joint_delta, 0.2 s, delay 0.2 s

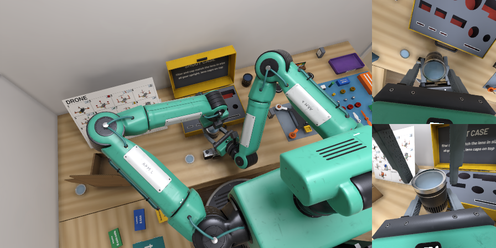R joints 103 -15 -138 127 -164 98 -33, 442 80 134, 89 32 -34, 34 -94 1, 58. L joints 109 29 -111 123 -82 72 -86, 439 80 195, 0 0 -100, 7 -100 0, 71. Torso joints 652. Base. Camera 98 259 1097, 40 -8 -91, -35 -93 -8

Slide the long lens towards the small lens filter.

R499499499499499502501490 L507498489501503488779500 T502
